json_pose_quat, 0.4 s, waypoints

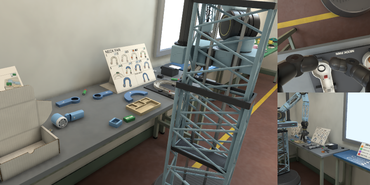R 346 243 116, -3 0 -100, -94 33 3, 16, tips 0 -21 158, 30 125 157, 0 19 160, -30 125 156. Base. Camera -1088 -259 626, 76 52 -40, 59 -81 7
{"arm": {"position": [0.346, 0.243, 0.116], "rotation": [0.010, 0.577, -0.817, -0.010], "gripper": 0.016, "thumb": [0.000, -0.021, 0.158], "index": [0.030, 0.125, 0.157], "middle": [0.000, 0.019, 0.160], "ring": [-0.030, 0.125, 0.156]}, "base": [0.000, 0.000, 0.000]}

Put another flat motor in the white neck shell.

{"arm": {"position": [0.345, 0.244, 0.117], "gripper": 0.017, "ring": [-0.030, 0.126, 0.156]}, "base": [0.001, 0.000, 0.088]}
